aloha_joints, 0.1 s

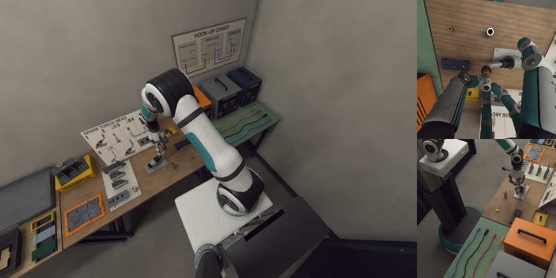R joints -19 44 98 -1 38 -26, 588 182 221, 1 -1 -100, 70 72 0, 13, tips 0 -15 146, 89 -29 145, 8 12 146, -8 11 147, -89 -29 145. Torso joints 892. Base. Camera 6 154 1006, 49 -27 -83, -48 -88 0
[-0.333, 0.766, 1.703, -0.014, 0.667, -0.455, 0.08, 0.000, -0.015, 0.146, 0.089, -0.029, 0.145, 0.008, 0.012, 0.146, -0.008, 0.011, 0.147, -0.089, -0.029, 0.145, 0.892, 0.000, 0.000, 0.000]

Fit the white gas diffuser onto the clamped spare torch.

[-0.333, 0.775, 1.703, -0.014, 0.657, -0.454, 0.00, 0.000, -0.006, 0.141, 0.089, -0.029, 0.145, 0.004, 0.006, 0.143, -0.003, 0.004, 0.143, -0.089, -0.029, 0.145, 0.892, 0.000, 0.000, 0.000]
